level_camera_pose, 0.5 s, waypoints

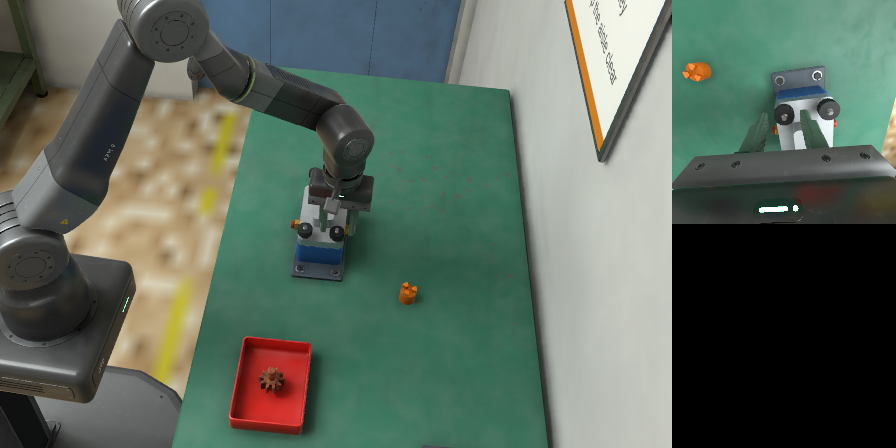R 70 1064 934, 0 100 0, -99 0 13, 42. Base. Camera 1175, 5 75 66, 100 -6 0
R517766483500600500401500513042 B500500500

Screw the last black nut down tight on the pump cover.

R514756499500600500404500472042
